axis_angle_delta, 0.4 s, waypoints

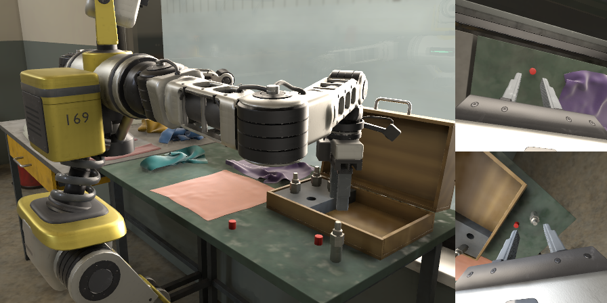R 296 -423 889, 0 0 -100, -64 -77 0, 50. L 640 290 832, 31 1 -95, 0 -100 -1, 40. Base. Camera -343 -896 1207, 59 76 -28, 78 -62 -1

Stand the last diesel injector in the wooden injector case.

right position: -0.5 -0.8 -1.7; rotation: -0.89 0.04 0.45 0.1; gripper: 4.9
left position: 0.0 0.0 0.0
base: 0.0 0.0 0.0
